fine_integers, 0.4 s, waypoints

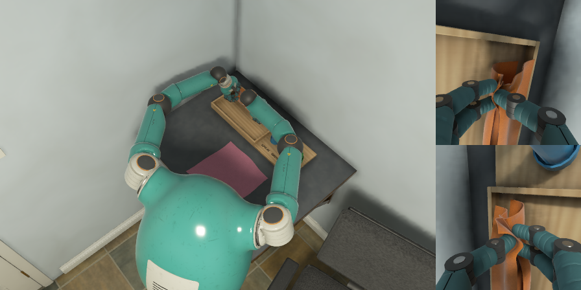R 668 0 75, 43 -22 -88, -82 31 -48, 0, tips 0 0 143, 12 12 146, -12 13 145. L 738 168 76, 44 -21 -87, 82 -30 48, 0, tips 0 -7 141, 12 -21 145, -12 -20 146. Base. Camera -445 -296 1550, 50 24 -83, 41 -91 -2
66811,-9,7504,-15925,23401,-6371,0,0,-7,14330,1151,1221,14634,-1152,1291,14537,73834,16764,7557,22071,15226,3446,0,0,-746,14081,1151,-2058,14504,-1152,-2028,14633,0,0,0

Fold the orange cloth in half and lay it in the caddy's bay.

63989,1337,4939,-16428,24183,-4736,0,0,1596,13347,1152,-374,13950,-1152,28,14024,70980,18224,4908,23128,15966,2596,43,0,-1795,13399,1151,-980,14117,-1152,-594,14083,2,-7,-2
